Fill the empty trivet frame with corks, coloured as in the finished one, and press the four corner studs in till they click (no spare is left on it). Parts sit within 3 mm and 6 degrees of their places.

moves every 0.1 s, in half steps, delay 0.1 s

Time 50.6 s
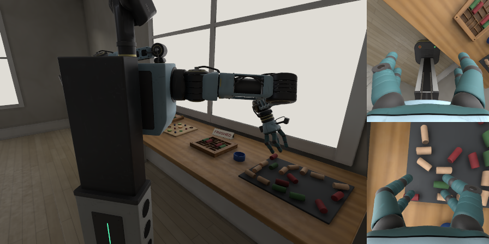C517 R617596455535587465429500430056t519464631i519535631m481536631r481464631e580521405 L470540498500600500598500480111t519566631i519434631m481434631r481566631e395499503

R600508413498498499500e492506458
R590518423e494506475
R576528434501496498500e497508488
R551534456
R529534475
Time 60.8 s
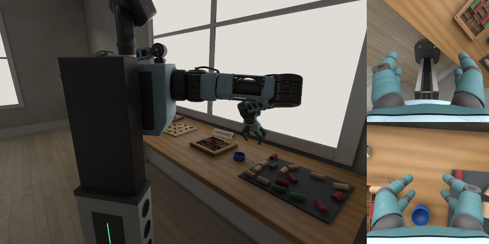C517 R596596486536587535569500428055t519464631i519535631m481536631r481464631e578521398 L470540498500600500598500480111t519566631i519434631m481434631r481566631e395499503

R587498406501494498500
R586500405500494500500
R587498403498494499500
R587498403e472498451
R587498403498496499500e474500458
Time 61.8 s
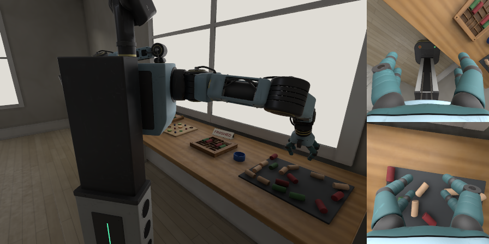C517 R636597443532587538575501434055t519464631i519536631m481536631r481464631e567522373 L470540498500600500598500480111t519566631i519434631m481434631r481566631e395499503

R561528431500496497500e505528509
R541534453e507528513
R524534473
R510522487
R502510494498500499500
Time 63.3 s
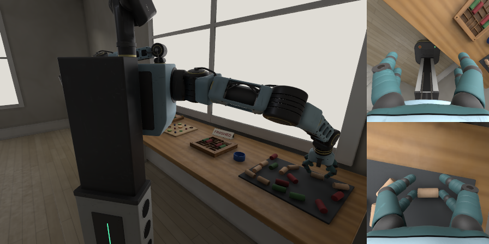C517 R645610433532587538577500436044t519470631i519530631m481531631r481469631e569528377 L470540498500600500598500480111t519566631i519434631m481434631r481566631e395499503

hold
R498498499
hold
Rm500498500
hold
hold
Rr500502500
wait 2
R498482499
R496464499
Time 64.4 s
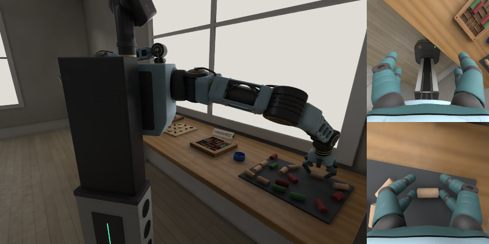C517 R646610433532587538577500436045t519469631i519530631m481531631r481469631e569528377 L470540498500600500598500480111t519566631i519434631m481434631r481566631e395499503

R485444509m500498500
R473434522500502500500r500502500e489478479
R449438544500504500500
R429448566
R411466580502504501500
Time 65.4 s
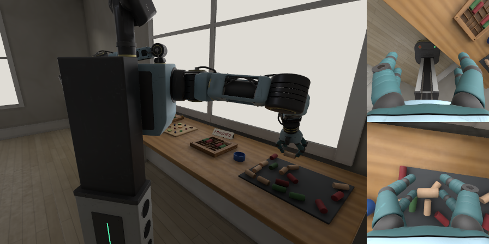C517 R622596455534587536574499432045t519469631i519531631m481531631r481469631e568520374 L470540498500600500598500480111t519566631i519434631m481434631r481566631e395500503

R401498590500506500500e529506550
R401498590500506500500e532508560
R402498588500506500500
R402498588502506501500
R402498588502506501500
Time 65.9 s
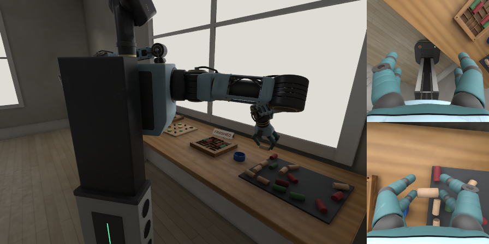C517 R602596475536587535570499429045t519469631i519531631m481531631r481469631e574521385 L470540498500600500598500480111t519566631i519434631m481434631r481566631e395499503

R402498588502506501500
R402498588500506500500m500497499r500502500
R402498588
R400502587500504500500
R404508585502506501500r500503500e494500632
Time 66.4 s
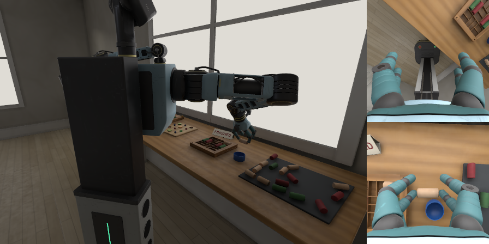C517 R581596495537587533567499426045t519469631i519531631m481531631r481469631e580521408 L470540498500600500598500480111t519566631i519434631m481434631r481566631e395499503

R413516577e485498625
R427524565500504500500e481504604
R449530544500502500500e482506577
R467532523e485512549
R484522511
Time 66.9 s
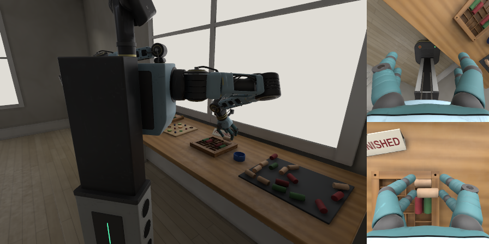C517 R564600511538587532564499423045t519469631i519531631m481531631r481469631e577522432 L470540498500600500598500480111t519566631i519434631m481434631r481566631e395499503

hold
hold
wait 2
Rr500504500
hold
hold
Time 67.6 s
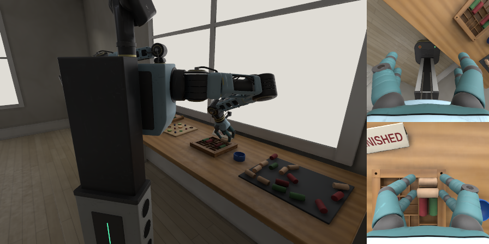C517 R562603513538587532564500423045t519469631i519531631m481531631r481469631e576523435 L470540498500600500598500480111t519566631i519434631m481434631r481566631e395499503

hold
Rm500497500r500503499
R497498498
hold
hold
R500506497
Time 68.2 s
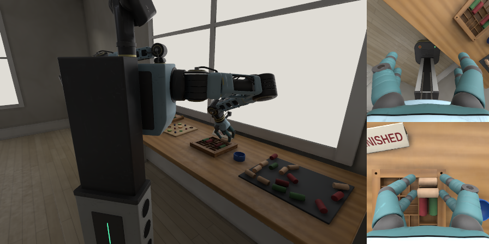C517 R562603513538587532564500424045t519469631i519531631m481531631r481469631e576523435 L470540498500600500598500480111t519566631i519434631m481434631r481566631e395499503

R500514497503500500500
R500520497
R498522499
R498516499
R498510499t500495500i500506500m500502500r500497500
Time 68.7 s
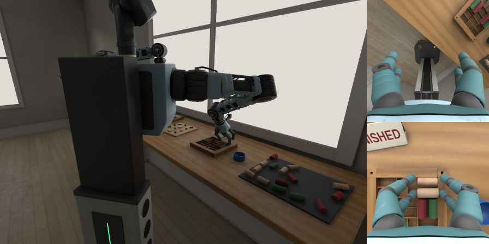C517 R563607513538586533564501423045t519469631i519531631m481531631r481469631e576524436 L470540498500600500598500480111t519566631i519434631m481434631r481566631e395499503

Rm500503500r500496500
Rm500504500r500496500
Rt500498500i500502500r500497500
Rm500503500
Rr500498500
Rm500501500
Rr500499500
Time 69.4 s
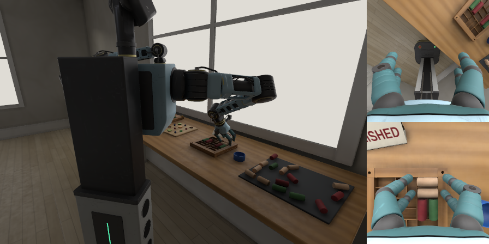C517 R563608513538586533564501424056t519464631i519536631m481536631r481464631e576524436 L470540498500600500598500480111t519566631i519434631m481434631r481566631e395499503

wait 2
R497482498
R498466496498502499500
R509450482498510499500
R524444465498520499500
R540452445500532500500
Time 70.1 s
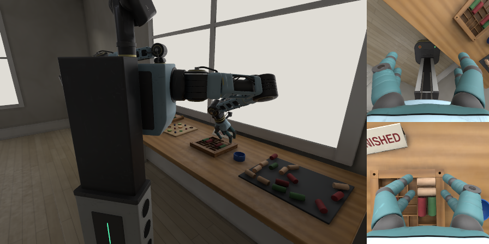C517 R564602511539586531562500422056t519464631i519536631m481536631r481464631e577523434 L470540498500600500598500480111t519566631i519434631m481434631r481566631e395499503

R550464432500540500500
R557478423500546500500
R557486420498548499500
R558492418498550499500
R558496418498550499500
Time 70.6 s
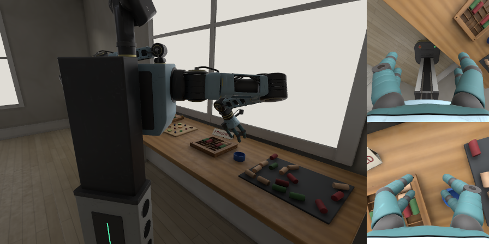C517 R575596496547587518536501407056t519464631i519536631m481536631r481464631e579521422 L470540498500600500598500480111t519566631i519434631m481434631r481566631e395499503

R558498418498548499500
R557500420498548499500
R557498420498548499500
R555498419500548500500
R555498419500548500500
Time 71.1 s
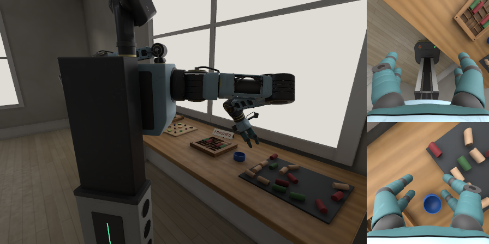C517 R589596476550587498496500400056t519464631i519536631m481536631r481464631e580521408 L470540498500600500598500480111t519566631i519434631m481434631r481566631e395499503

R555498419500548500500
R555498419498548499500
R555498419498548499500
R554500420498548499500
R554502420498548499500e490504464
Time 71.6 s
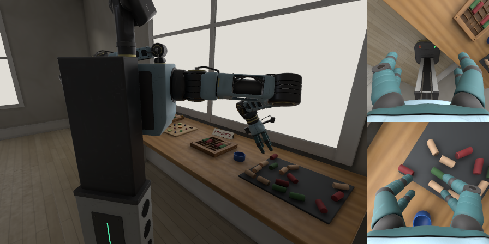C517 R600596460546587483465500406056t519464631i519536631m481536631r481464631e579520399 L470540498500600500598500480111t519566631i519434631m481434631r481566631e395499503

R554506420498548499500e490506467
R554510420500546500500
R549518427501542498500
R540526438501538498500
R527532455498526499500
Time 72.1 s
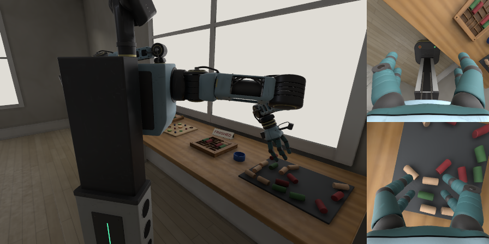C517 R611599443538587468435500424056t519464631i519536631m481536631r481464631e577521392 L470540498500600500598500480111t519566631i519434631m481434631r481566631e395499503

R516534472498516499500
R507524488
R502512494501504498500
hold
hold
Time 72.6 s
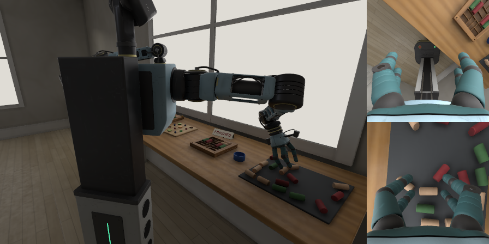C517 R615604439535587464428500431056t519464631i519536631m481536631r481464631e577521393 L470540498500600500598500480111t519566631i519434631m481434631r481566631e395499503

R497498498500500500500
hold
R497510498
R498520496500498500500t500505500i500495500m500495500r500505500
R500526497
R498524499t500502500i500496500m500497500r500503500
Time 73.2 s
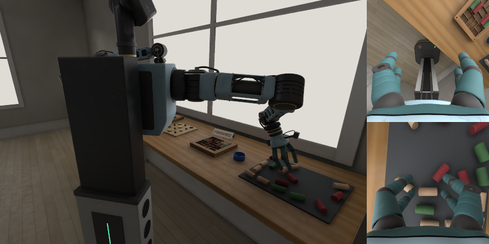C517 R615606438534587464428500431054t519465631i519535631m481535631r481465631e577521393 L470540498500600500598500480111t519566631i519434631m481434631r481566631e395499503

R498520499t500505499i500491499m500491499r500509499
R497512498t500502500i500497500m500497500r500503500
R498506499t500501500i500501500m500501500r500500501
Ri500503500m500501500r500499500
hold
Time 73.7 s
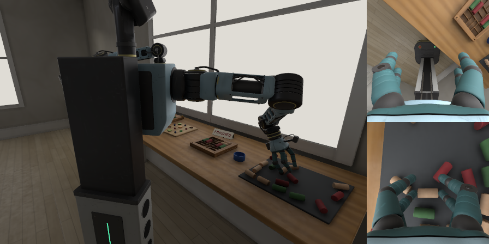C517 R615610438535587464428500431042t519470631i519528631m481531631r481469631e578521395 L470540498500600500598500480111t519566631i519434631m481434631r481566631e395499503

Rr500501500
Rm500499500r500501500
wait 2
Rm500498500r500502500
R497494498
R497480498
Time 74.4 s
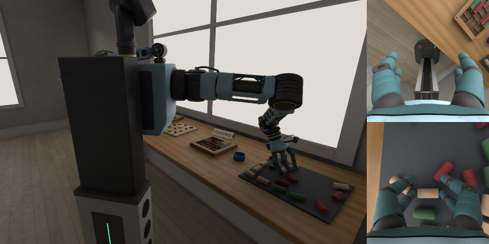C517 R615610438535587464428500431045t519470631i519531631m481531631r481469631e578521396 L470540498500600500598500480111t519566631i519434631m481434631r481566631e395499503

R494462501500502500500
R483442512500508500500
R466434524500516500500
R442440546500530500500
R424454563500540500500r500502499
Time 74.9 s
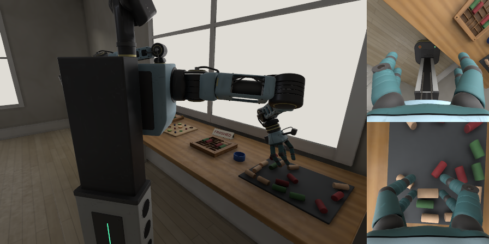C517 R611601441533587463424500435045t519470631i519531631m481531631r481469631e577521393 L470540498500600500598500480111t519566631i519434631m481434631r481566631e395499503

R411470573498546499500
R409482576497548500500m500498499
R407492575499550502500
R407496575499550502500m500497499r500502500
R406498577500550500500e500496596
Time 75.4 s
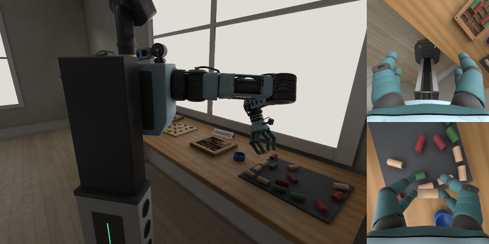C517 R591596458517587453405500467045t519470631i519531631m481531631r481469631e580521412 L470540498500600500598500480111t519566631i519434631m481434631r481566631e395499503

R406498577500548500500e494496594
R406498577502548501500m500498500e489494590
R406498577502548501500r500503500e484500583
R406498577502550501500
R406498577500550500500
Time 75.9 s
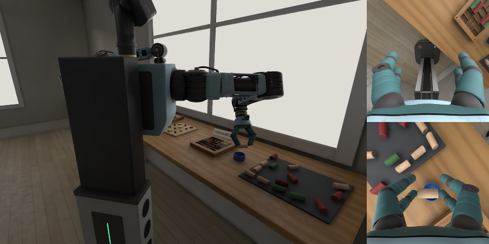C517 R571596475499587450400501503045t519470631i519531631m481531631r481469631e578520431 L470540498500600500598500480111t519566631i519434631m481434631r481566631e395499503

R406500577502550501500m500497500
R406500579502548501500
R406500579502550501500
R406498579502550501500m500497500
R407500578502550501500
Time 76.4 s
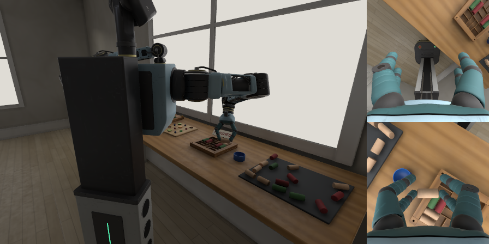C517 R553596491483586453406501535045t519470631i519531631m481531631r481469631e573522443 L470540498500600500598500480111t519566631i519434631m481434631r481566631e395499503

R407500578502548501500
R407504578502548501500m500497500
R410510577503548500500
R418518571503544500500
R429526559503538500500
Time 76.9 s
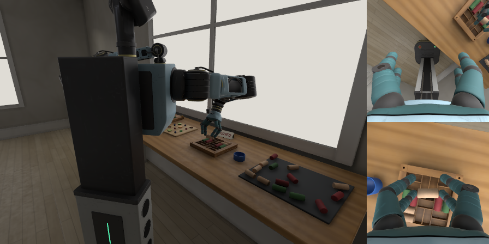C517 R534597508467586462424501565045t519470631i519531631m481531631r481469631e565525456 L470540498500600500598500480111t519566631i519434631m481434631r481566631e395499503

R450532542502526501500r500503500
R468532526502518501500
R486522512
hold
R498502499
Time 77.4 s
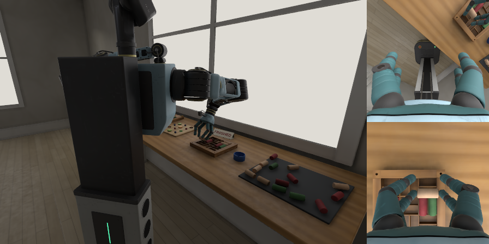C517 R525603516461586468436500577045t519470631i519531631m481531631r481469631e559529462 L470540498500600500598500480111t519566631i519434631m481434631r481566631e395499503

hold
hold
Rr500503499
hold
hold
Rm500497499
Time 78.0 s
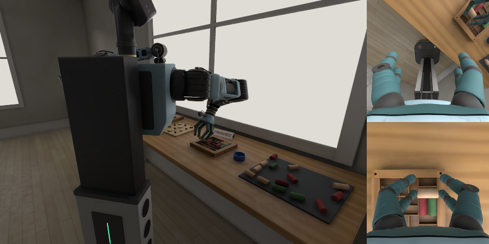C517 R525603516461586468436500577045t519470631i519531631m481531631r481469631e559530462 L470540498500600500598500480111t519566631i519434631m481434631r481566631e395499503

hold
hold
R498508496
R498516496500498497500
R498522496
R497522498
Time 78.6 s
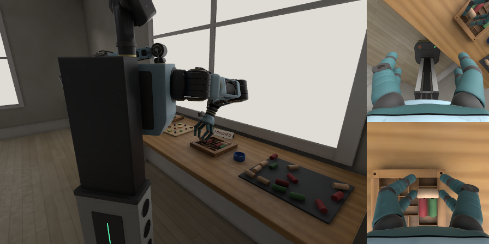C517 R525604516462587468436500577045t519470631i519531631m481531631r481469631e559530462 L470540498500600500598500480111t519566631i519434631m481434631r481566631e395499503

R497516498500500500500
R497510498t500494500i500505500m500502500r500498500
Rm500503500r500497500
Rm500504500r500496500
R500500497m500504500
